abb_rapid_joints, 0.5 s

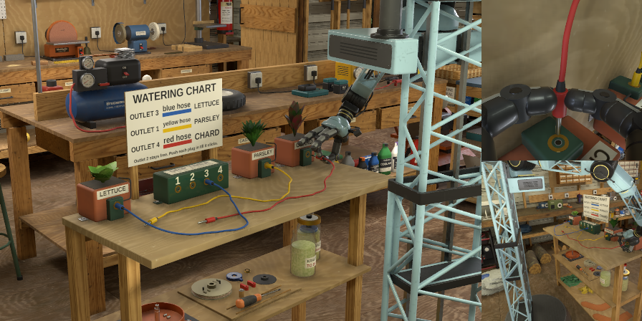R joints 37 95 31 62 -4 59 -135, 708 -78 43, -22 66 -72, -23 68 69, 6, tips 0 -17 156, 30 94 177, 0 12 159, -30 99 175. Torso joints 891. Base. Camera -1471 1230 735, 88 -40 -27, -41 -91 0
MoveAbsJ [37.2,94.7,31.1,61.8,-4.2,59.3,-135.1], vmax, fine, tool0;
g_MoveTo 5.7;
Set_thumb [0.0,-16.7,156.4];
Set_index [30.3,94.4,176.6];
Set_middle [0.0,12.3,159.3];
Set_ring [-30.3,99.1,175.0];
Set_torso [890.6];
Set_base [0.0,0.0,0.0];

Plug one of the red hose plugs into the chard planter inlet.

MoveAbsJ [36.0,95.5,31.5,59.3,-4.0,60.6,-134.6], vmax, fine, tool0;
g_MoveTo 0.0;
Set_thumb [0.0,2.4,144.3];
Set_index [30.3,95.2,175.9];
Set_middle [0.0,-19.0,136.7];
Set_ring [-30.3,99.0,175.1];
